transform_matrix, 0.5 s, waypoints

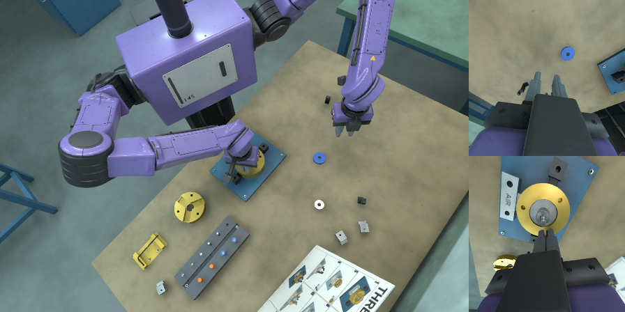R 337 1 80, 0 1 -100, 62 79 1, 6. L 400 311 134, 0 1 -100, -45 -89 -1, 25. Base. Camera 678 -68 898, -44 6 -90, 43 89 -15
right matrix: -0.787 0.617 -0.001 0.337 0.617 0.787 0.012 0.001 0.009 0.009 -1.000 0.080; gripper: 0.006
left matrix: 0.891 -0.454 -0.004 0.400 -0.454 -0.891 0.009 0.311 -0.008 -0.006 -1.000 0.134; gripper: 0.025
base: 0.000 0.000 0.000

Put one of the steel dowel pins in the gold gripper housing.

right matrix: -0.787 0.617 0.000 0.338 0.617 0.787 0.012 0.001 0.008 0.009 -1.000 0.067; gripper: 0.000
